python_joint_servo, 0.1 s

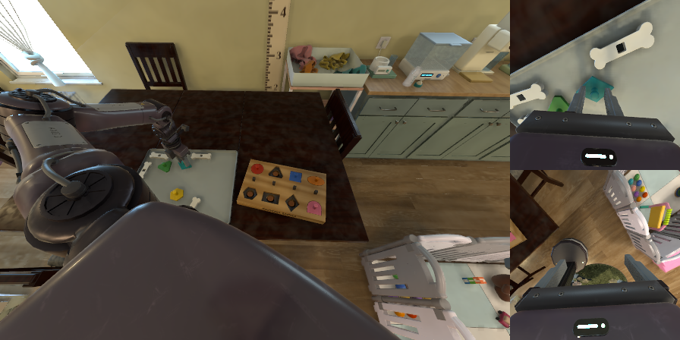R joints -16 131 8 107 -66 34 124, 430 -407 301, 0 0 -100, 0 -100 0, 110. L joints 85 89 -118 79 -57 6 -95, 326 604 28, 0 0 -100, 6 -100 0, 34. Torso joints 888. Base. Head 35 55. Camera 114 42 674, 47 33 -82, 57 -82 0
right.servo_j([-0.271, 2.283, 0.144, 1.875, -1.147, 0.586, 2.158])
right.gripper.move(0.110)
left.servo_j([1.478, 1.556, -2.052, 1.377, -1.003, 0.103, -1.663])
left.gripper.move(0.034)
torso.move(0.888)
base.move(0.000, 0.000, 0.000)
head.move(0.605, 0.960)

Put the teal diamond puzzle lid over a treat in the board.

left.servo_j([1.478, 1.554, -2.052, 1.374, -1.003, 0.105, -1.663])
left.gripper.move(0.011)
head.move(0.603, 0.960)
